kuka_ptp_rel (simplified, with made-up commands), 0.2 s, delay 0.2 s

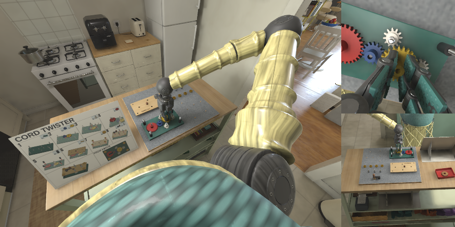R joints 128 62 34 132 -91 -63 66, 530 -315 983, 0 0 -100, -9 -100 0, 14. Torso joints 749. Base. Head -36 50. Camera 112 -46 1593, 52 -38 -76, -59 -81 0

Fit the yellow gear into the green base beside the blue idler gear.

PTP_REL {A1 0.04, A2 0.04, A3 -0.02, A4 0.05, A5 -0.02, A6 -0.02, A7 0.02}
GRIP(0.0)
